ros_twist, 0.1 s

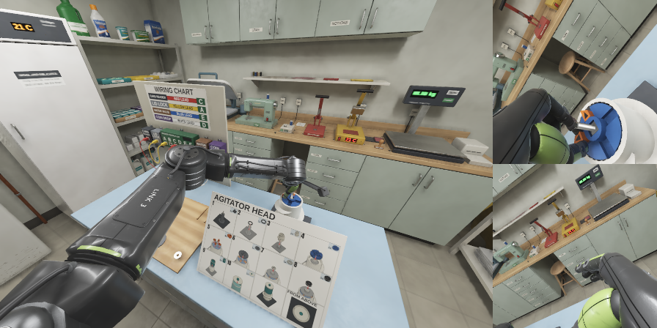R 442 -366 470, 40 83 -38, 90 -44 -4, 96, tips 15 -12 123, 21 106 124, 4 106 125, -13 107 122, -28 104 102. L 634 94 190, 6 26 -96, -99 14 -2, 2, tips 17 -34 124, 17 -57 126, 6 -45 63, -10 -43 56, -22 -41 51. Base. Camera 105 34 650, 77 35 -53, 41 -91 0

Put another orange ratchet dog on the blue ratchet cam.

right_twist: {linear: {x: 0.000, y: 0.000, z: 0.000}, angular: {x: 0.00, y: 0.00, z: 0.00}}
right_gripper: {position: 0.096}
right_thumb: {thumb_x: 0.000, thumb_y: 0.000, thumb_z: 0.000}
right_index: {index_x: 0.000, index_y: 0.000, index_z: 0.000}
right_middle: {middle_x: 0.000, middle_y: 0.000, middle_z: 0.000}
right_ring: {ring_x: 0.000, ring_y: 0.000, ring_z: 0.000}
right_little: {little_x: 0.000, little_y: 0.000, little_z: 0.000}
left_twist: {linear: {x: -0.008, y: 0.003, z: -0.009}, angular: {x: 0.00, y: 0.00, z: 0.00}}
left_gripper: {position: 0.000}
left_thumb: {thumb_x: 0.000, thumb_y: 0.000, thumb_z: 0.000}
left_index: {index_x: 0.000, index_y: 0.000, index_z: 0.000}
left_middle: {middle_x: 0.000, middle_y: 0.000, middle_z: 0.000}
left_ring: {ring_x: 0.000, ring_y: 0.000, ring_z: 0.000}
left_little: {little_x: 0.000, little_y: 0.000, little_z: 0.000}
cmd_vel: {linear: {x: 0.000, y: 0.000}, angular: {z: 0.00}}
